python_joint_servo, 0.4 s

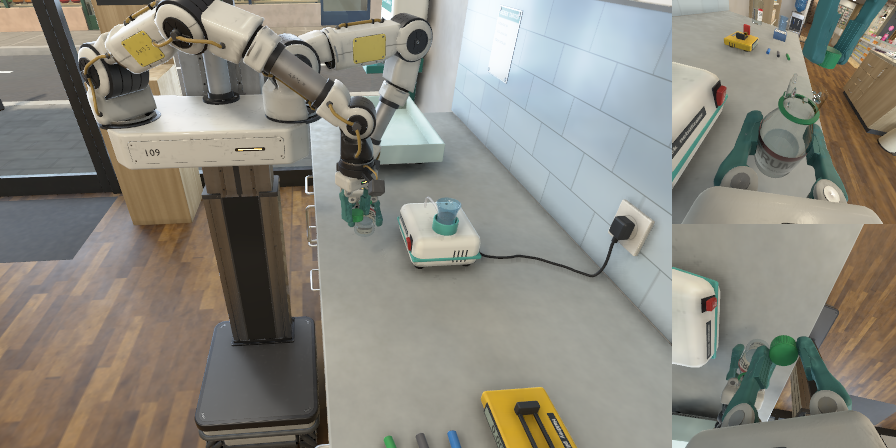R joints -52 60 25 70 -27 55 -132, 262 300 1055, 1 0 -100, 54 -84 0, 28. L joints 106 75 -2 130 -101 -71 153, 191 330 986, 97 -3 -25, -3 -100 0, 46. Torso joints 848. Camera 950 210 1496, -82 6 -56, 8 100 -1
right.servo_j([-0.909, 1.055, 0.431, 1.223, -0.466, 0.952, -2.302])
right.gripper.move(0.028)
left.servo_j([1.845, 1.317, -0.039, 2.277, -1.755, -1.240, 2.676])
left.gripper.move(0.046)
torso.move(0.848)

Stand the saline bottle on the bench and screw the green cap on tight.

right.servo_j([-0.910, 1.058, 0.431, 1.223, -0.466, 0.950, -2.302])
right.gripper.move(0.018)
left.servo_j([1.658, 1.468, 0.105, 2.143, -1.689, -1.106, 2.679])
left.gripper.move(0.037)
torso.move(0.849)
